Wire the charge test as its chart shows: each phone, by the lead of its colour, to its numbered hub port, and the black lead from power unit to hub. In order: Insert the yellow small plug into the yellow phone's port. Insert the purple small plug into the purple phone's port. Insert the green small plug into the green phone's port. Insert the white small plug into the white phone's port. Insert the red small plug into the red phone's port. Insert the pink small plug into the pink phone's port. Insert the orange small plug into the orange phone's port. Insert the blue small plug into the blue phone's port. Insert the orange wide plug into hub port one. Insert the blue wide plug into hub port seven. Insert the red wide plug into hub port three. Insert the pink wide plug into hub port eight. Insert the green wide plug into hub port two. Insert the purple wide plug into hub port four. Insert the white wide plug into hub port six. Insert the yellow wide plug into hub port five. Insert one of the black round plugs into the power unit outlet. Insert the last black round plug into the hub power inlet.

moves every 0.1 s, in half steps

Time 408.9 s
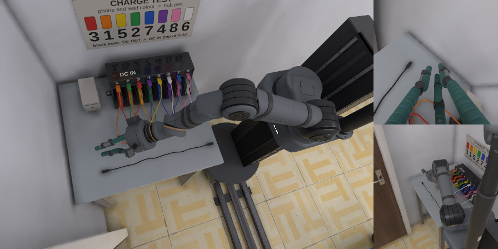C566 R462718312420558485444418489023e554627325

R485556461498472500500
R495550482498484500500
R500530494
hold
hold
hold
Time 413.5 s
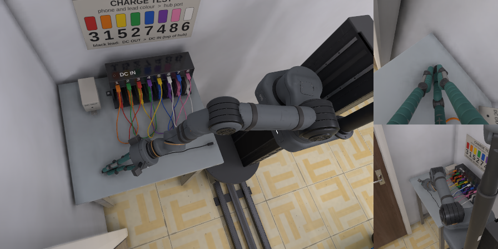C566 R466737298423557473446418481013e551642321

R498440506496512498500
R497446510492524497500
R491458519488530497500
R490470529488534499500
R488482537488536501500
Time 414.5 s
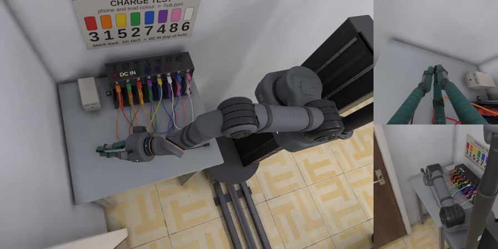C566 R462723312418557503446420526013e556633315

R487506539488536505500
R487504539488534505500
R487504539488534507500
R487504541488536507500
R487506539490536507500
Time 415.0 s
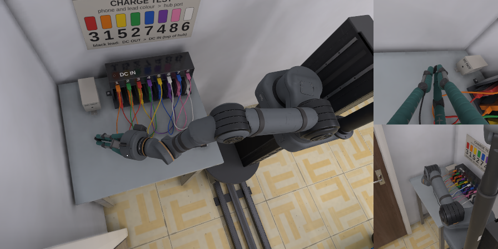C566 R457724324420554525465423553013e551637313

R485506539490536507500
R485506539491534509500
R485506539491534511500
R487508539491536511500
R485510539493534511500
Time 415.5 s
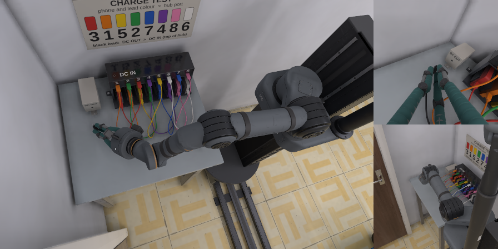C566 R453726334428551546491427568013e544644311

R484510537493534511500
R484512537493534513500
R484516537495534512500
R484518537495532512500
R486520535497522508500
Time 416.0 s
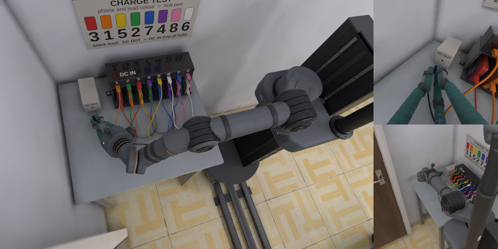C566 R448730344440548565522432570013e536658312

R490518531498510504500
R493510518
hold
hold
hold
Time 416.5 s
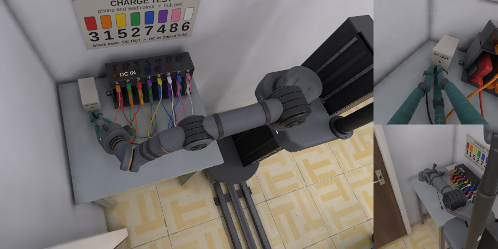C566 R447732349442547567526433570013e534662314

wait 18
R500500502
R500500504
R500500506
R499498508498500502500
R499498508
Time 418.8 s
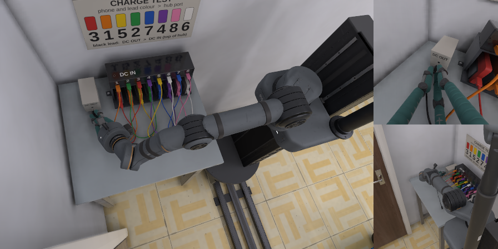C566 R447732350442547567526433570013e534662315

R499498508
R497500508
R497500510
R497500510
R497500512
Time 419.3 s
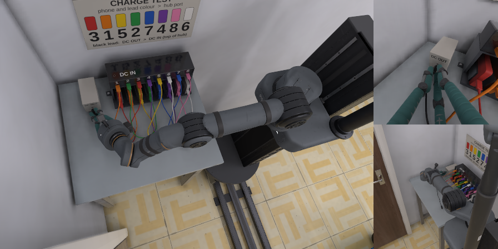C566 R446732352442547566526434570013e534661316

R495500514
R495500516
R495500518
R493500522
R492500525
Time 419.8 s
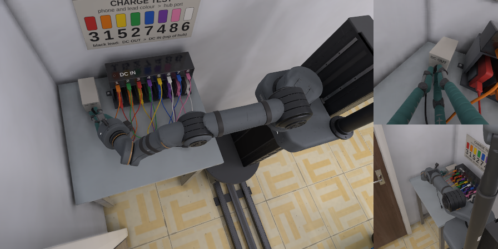C566 R446732353442548566526434571013e534661317

R492500527
R492500531
R490500533
R492500531
R500500502502502500500
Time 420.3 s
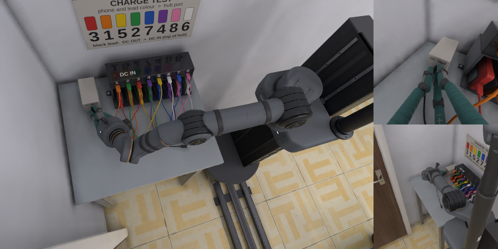C566 R445732354441548565525434571013e533660318

hold
hold
hold
hold
hold
hold
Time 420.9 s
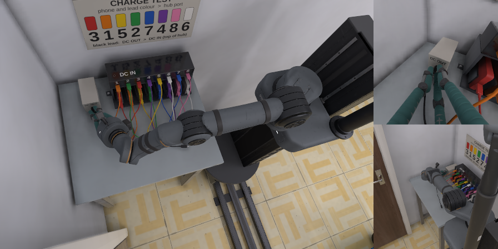C566 R445732354442548566525434571013e533661318

hold
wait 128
R500500504500502502510
R502500504502502502509
hold
hold
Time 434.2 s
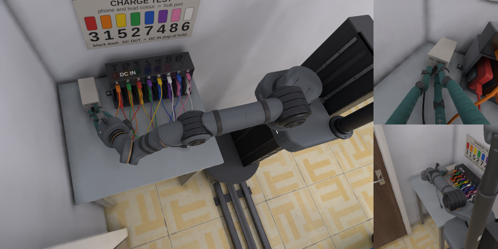C566 R446732354442547567527433570022e533662318

R504496496
R517486481
R532470462
R546454445
R554442436
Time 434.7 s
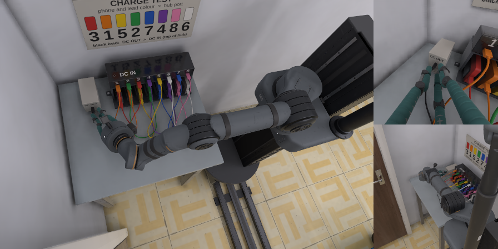C566 R452726347442547566526434570022e538654312

R558436434
R558436436
R560438436
R562440434
R566446433
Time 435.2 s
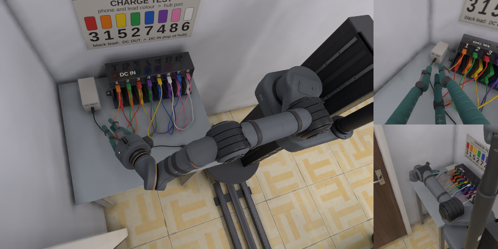C566 R467709329441547566526434570022e551636299

R570454433
R572460431
R568464435
R555474450
R536484468
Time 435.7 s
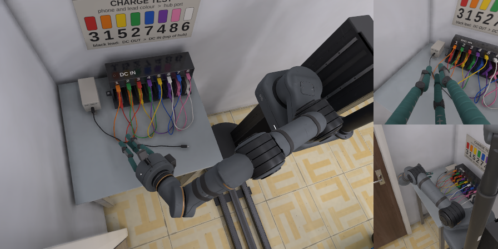C566 R485699313441547566526434570022e566626289

R517494485
hold
R500500500
hold
hold
R498500502
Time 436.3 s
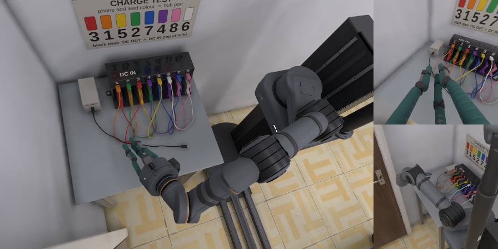C566 R487698311442547567527434570022e567625287

R492502505500498498500
R487504509498496494500
R481504515495494492500
R475506520495492490500
R469508522495488488500
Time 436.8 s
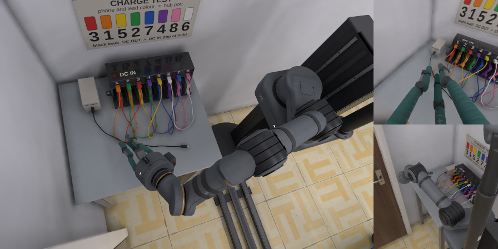C566 R483699314442551563520434572022e564623291

R466508524495486486500
R464510528493484484500e471466540
R464510530493480482500e465460544
R464512534491476481500e472460554
R466510536491474481500e472456560
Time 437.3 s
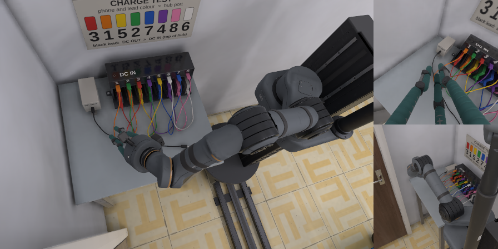C566 R473702322441563550497436577022e556615302

R472508536489472481500
R476510536489468479500
R484508535487464479500
R494502530487458481500e481446581
R501498522487450481500e486448583
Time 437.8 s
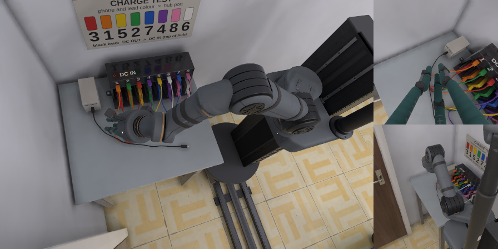C566 R468704331442578525461447576022e550603321

R506494504493436482500e489454579
R507490478503416486500
R510494443511398489500
R514498415516386495500e484490533
R529502394518378499500
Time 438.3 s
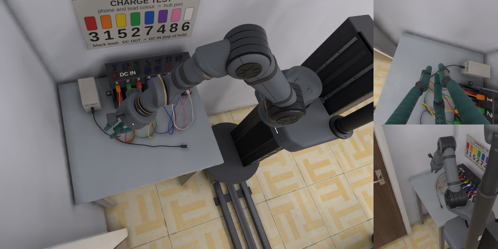C566 R470702324448585489417452528022e547595336

R541508389514376503500
R559512392512376503500
R578512401510376505500
R591510422506378506500
R598510443502382504500
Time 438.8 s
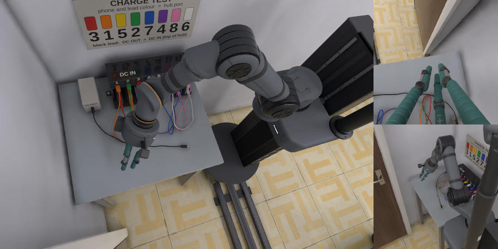C566 R489705295483588455454453425022e542598335

R604510467500386502500
R607506485498388500500
R604502503494394498500
R598500519492402497500
R590496534492408495500
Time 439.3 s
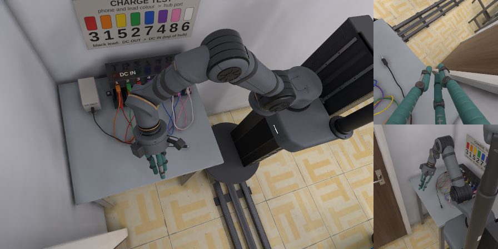C566 R517706294528587459539451422022e537601335

R581492543491414491500
R571490547491420489500
R561488550491428489500
R554486551491436487500
R543484547491444487500
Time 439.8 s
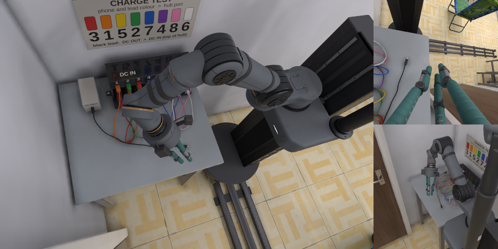C566 R536702307557580483574441469022e535603334

R533486544493452486500
R527486540495458486500e490514501
R522486535495464488500
R516488533495470490500
R512490523495478490500
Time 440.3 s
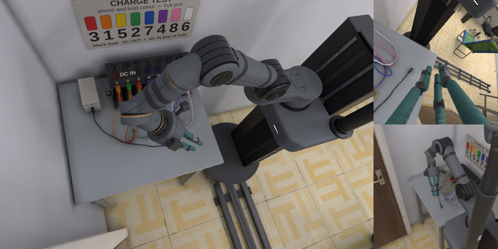C566 R542698318568573502573432500022e533605334

R509492515497484492500
R507496512500488496500
R505498508500494498500
hold
hold
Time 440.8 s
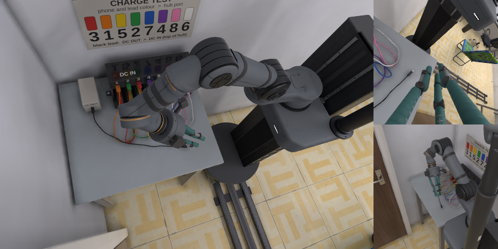C566 R544697321570571507570429507022e533606334

hold
R496520496
R494542494
R492564495500502500500
R489580493500504500500
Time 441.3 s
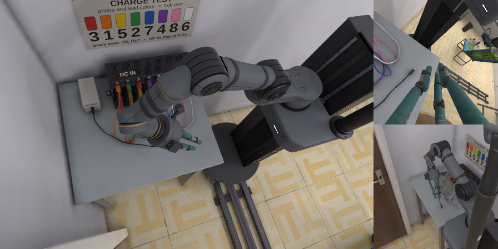C566 R543708320571570507570429507022e530612332

R487586493
R487584493500502502500
R489566493
R494546494
R496522498
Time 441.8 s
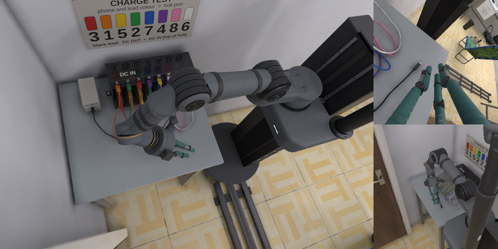C566 R540725318571570506570428506022e524629329

hold
hold
hold
R497512514500502500500
R494524530
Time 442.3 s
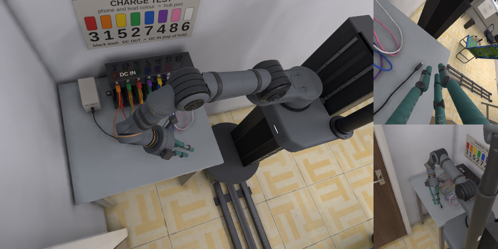C566 R540727320571570506570429505022e523630330

R489536543
R487544543500502502500
R488536529
R491524515
R494516504
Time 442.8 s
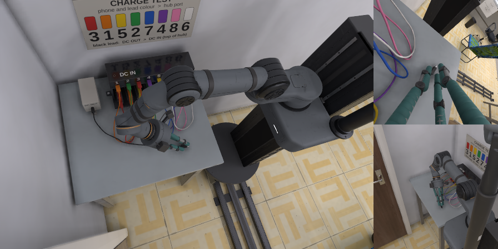C566 R537735328571571505570429504022e520637336

R494512500
R496510500
R500508500500500500478
R500506498
R500506498
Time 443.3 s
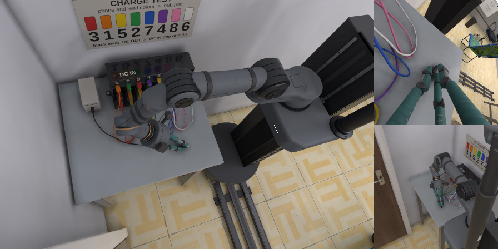C566 R536738328570571505571429504016e520640337

hold
hold
hold
hold
hold
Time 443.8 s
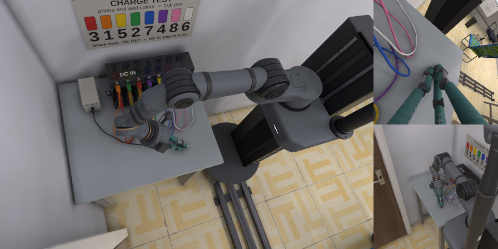C566 R536738328571571505571429504013e520640336

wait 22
R502498500
R502476500
R500450500500500502500
R498428504499508510500
R494420506499516518500
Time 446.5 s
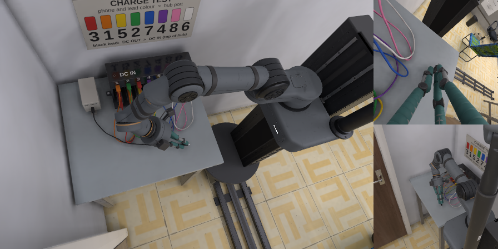C566 R536729328568574503574432503013e521628338

R489420511502522524500
R481424513502524526500
R473430514504524528500
R467436516506524528500
R461442519506524526500
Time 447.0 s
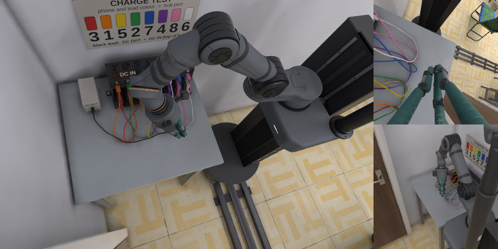C566 R531710331547588493587452486013e535599347

R457446521506524526500
R453450523510524525500
R451452521512524527500
R449454521512524527500
R449458523512524527500
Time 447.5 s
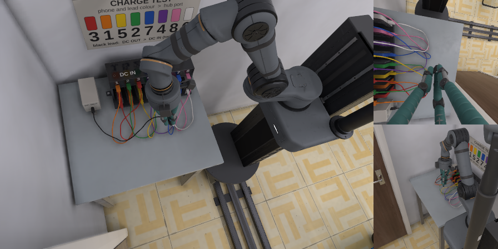C566 R517695337518598492590480460013e549586352

R448462528514524525500
R446466530516524525500
R444472534518524525500
R444478536518524525500
R444484538520524523500
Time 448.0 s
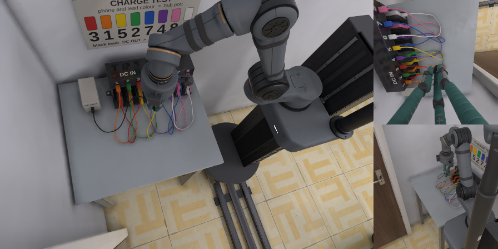C566 R502686346494600504580507440013e556582351

R445488540520524523500
R443494542522524523500
R445498544524524522500
R445502544523524520500
R445502544525524518500
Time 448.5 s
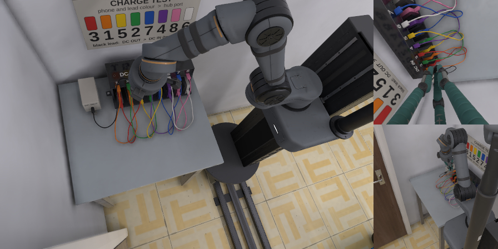C566 R487684357478594526560534427013e553584347

R445502546527524518500
R445504546527524518500
R445508546527524516500
R445512546529524514500
R447520548529524512500
